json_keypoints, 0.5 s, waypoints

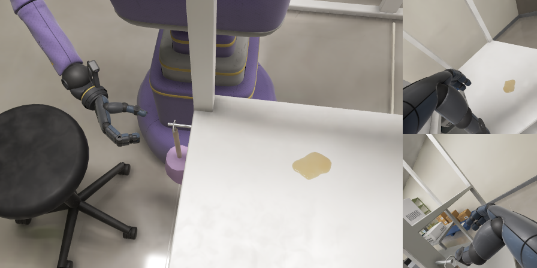R 416 -105 708, 5 99 -16, 100 -4 3, 50, tips 17 7 106, 26 73 107, 7 73 107. L 410 387 1042, 0 0 -100, -100 0 0, 83, tips 17 11 104, 26 -92 107, 7 -92 107. Camera 812 115 1538, -43 -7 -90, -14 99 -2
{"right": {"points": [410.0, -223.5, 726.7, 381.0, -103.6, 706.9, 450.5, -106.6, 709.0], "thumb": [16.9, 7.4, 105.6], "index": [26.3, 72.6, 106.5], "middle": [7.2, 72.6, 106.5]}, "left": {"points": [410.7, 387.1, 1161.8, 359.1, 387.0, 1042.0, 461.7, 387.0, 1041.7], "thumb": [16.7, 10.8, 104.2], "index": [26.3, -91.8, 106.6], "middle": [7.2, -91.8, 106.6]}}

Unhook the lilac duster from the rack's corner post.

{"right": {"points": [381.8, -219.8, 698.3, 350.9, -98.8, 696.4, 420.0, -100.9, 697.0], "thumb": [16.9, 7.6, 105.1], "index": [26.3, 72.7, 106.1], "middle": [7.2, 72.7, 106.1]}, "left": {"points": [410.7, 387.2, 1161.8, 359.2, 387.0, 1041.8, 461.8, 387.0, 1041.7]}}
